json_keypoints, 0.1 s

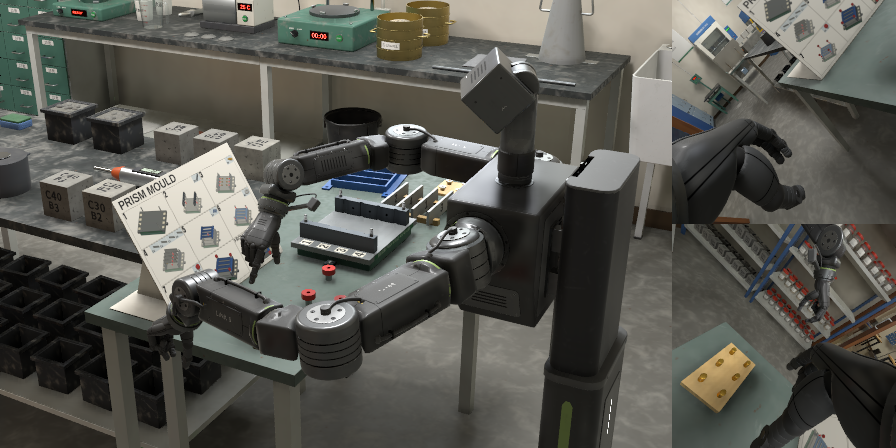R 544 93 933, 4 -1 -100, -1 100 -1, 60, tips 12 -10 103, 13 88 104, 5 36 65, -8 33 55, -18 33 50. L 533 407 897, 0 0 -100, -97 26 0, 34, tips 13 -16 104, 20 -62 105, 6 -63 106, -9 -34 55, -18 -33 50. Base. Camera -427 1540 1815, 44 -80 -41, -88 -48 -1
{"right": {"points": [538.5, 93.8, 1052.7, 544.0, 52.9, 933.2, 543.6, 132.7, 932.4], "thumb": [12.2, -10.1, 103.3], "index": [12.7, 88.4, 103.9], "middle": [4.9, 36.1, 65.1], "ring": [-8.5, 33.4, 55.2], "little": [-18.1, 33.0, 50.1]}, "left": {"points": [532.4, 407.0, 1017.2, 506.4, 413.5, 897.1, 558.7, 399.6, 897.2], "thumb": [12.7, -15.8, 104.4], "index": [19.7, -62.3, 105.1], "middle": [5.6, -62.8, 105.6], "ring": [-8.6, -33.9, 55.2], "little": [-18.2, -33.0, 49.8]}, "base": [0.0, 0.0, 0.000]}

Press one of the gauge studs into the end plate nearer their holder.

{"right": {"points": [536.3, 95.2, 1051.8, 543.2, 56.7, 932.5, 542.7, 130.6, 931.5], "thumb": [12.2, -5.1, 104.3], "index": [12.7, 79.4, 102.9], "middle": [5.1, 36.4, 62.0], "ring": [-8.5, 33.5, 55.1], "little": [-17.7, 33.2, 49.6]}, "left": {"points": [532.5, 407.0, 1017.1, 506.6, 413.6, 897.1, 558.8, 399.6, 897.2], "thumb": [12.9, -16.0, 104.4], "middle": [5.6, -62.7, 105.5], "ring": [-8.6, -33.9, 55.3], "little": [-18.0, -33.0, 49.9]}, "base": [-0.1, 0.1, 0.000]}
